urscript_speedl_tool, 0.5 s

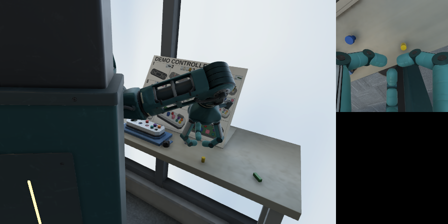R 116 319 523, 0 100 9, 0 9 -100, 19, tips 0 -18 136, 15 9 137, -15 9 136. Base. Camera 376, 2 38 92, 100 -6 0

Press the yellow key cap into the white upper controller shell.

speedl(in_tool([0.025, 0.023, 0.036, 0.03, -0.01, 0.06]), a=5)
rq_move(222)
set_thumb([0.000, 0.000, 0.000])
set_index([0.000, 0.000, 0.000])
set_middle([0.000, 0.000, 0.000])
set_base([0.000, 0.000, 0.000])
